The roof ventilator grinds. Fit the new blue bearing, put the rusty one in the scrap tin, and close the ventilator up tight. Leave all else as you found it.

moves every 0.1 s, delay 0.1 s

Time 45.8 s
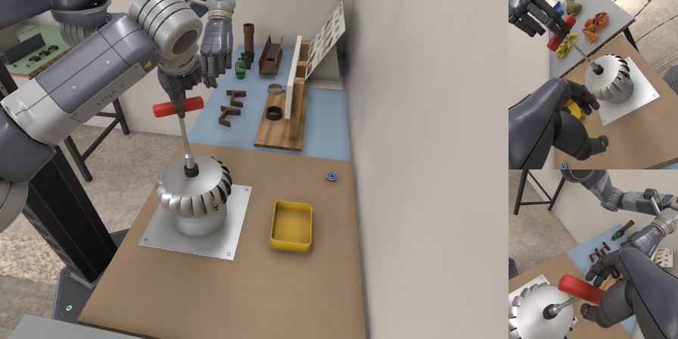C544 R463582385497599513480487597039t512519624i524574625m506572625r490540561l479540555e419565309 L474596441500600500514500599042t515482624i524425626m506425625r490460566l478461560e434589507

R501496497516500503500m500514500r500500502
R503496500512502503500r500500502
R507497503506506501500t501498500i500501500r500500502l500500502e497505497
R509498507502510500500r500500502e499497497
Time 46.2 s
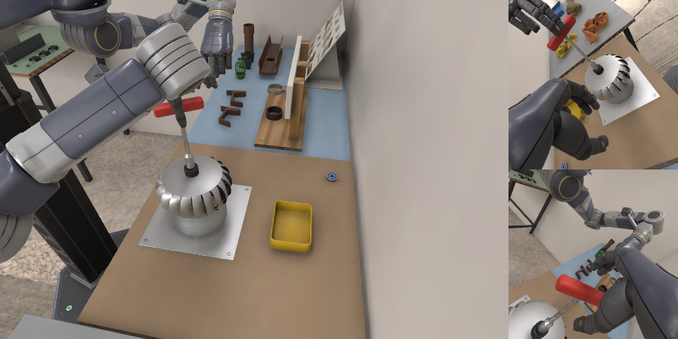C544 R465580385493593536484463592080t514500624i524594625m506594625r490539563l478539558e417574306 L475596441500600500514500599042t515482624i524425626m506425625r490460566l478461560e434589507

R510498511500511500500
R510498515500511500500r500501501
R508498520500511499500r500501501
R503499524500511499500
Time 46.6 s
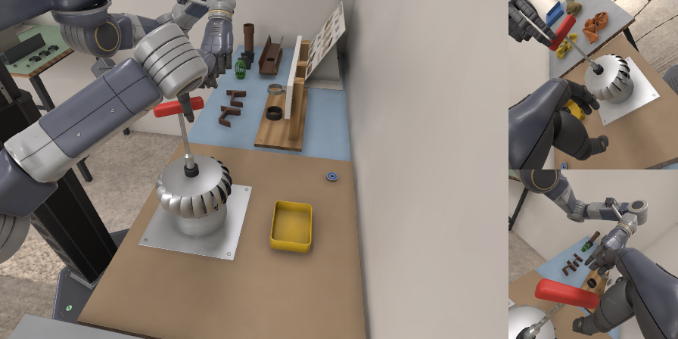C544 R470580391499593537499463593080t515499625i524594625m506594625r490540565l478539560e417573307 L475596441500600500514500599042t515482624i524425626m506425625r490460566l478461560e434589507

R496498527500511500500
R487498525500511500500e498493496
R479498518500511499500
R475498507501511499500
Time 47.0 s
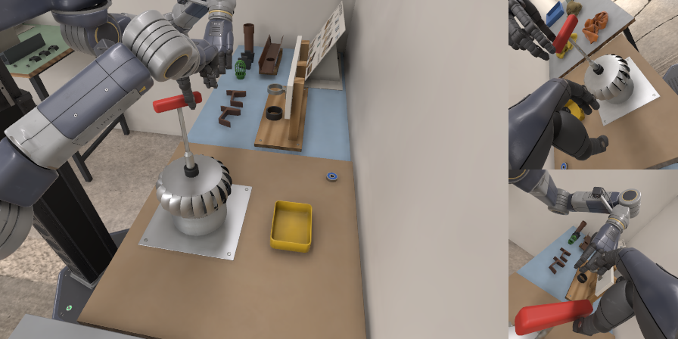C544 R469579401505593536513463592081t514498624i524594625m506594625r490540566l478539560e417571307 L475596441500600500514500599042t515482624i524425626m506425625r490460566l478461560e434589507

R474497496501510500500
R479498486500510500500
R487499478500511500500t502500500e478493475
R498499473501511500500
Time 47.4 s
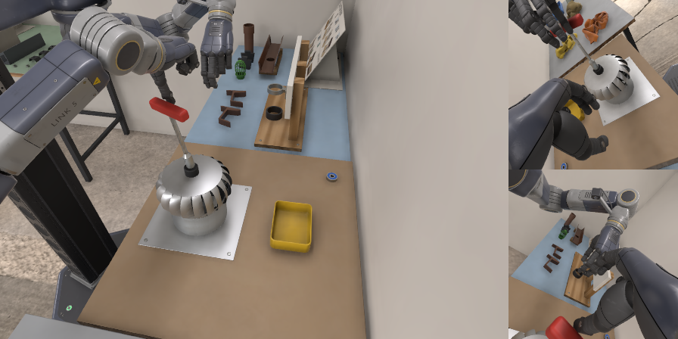C544 R460578400511593535527463589080t514500625i524594625m506594625r490540566l478539560e410569298 L475596441500600500514500599042t515482624i524425626m506425625r490460566l478461560e434589507

R510499472500511500500
R520499477500511500500
R527499485500511500500
R529500495500511500500e506489506
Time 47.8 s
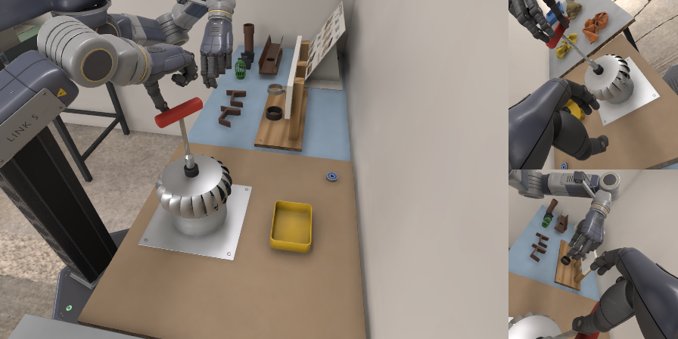C544 R465578389518593533543462582079t517500625i524594625m506594625r490540566l478539560e403567291 L474596441500600500514500599042t515482624i524425626m506425625r490460566l478461560e435589507

R528499506500510500500t499498499
R522499515500510500500t498499499
R514499522500511499500
R503499525500511499500t498501500
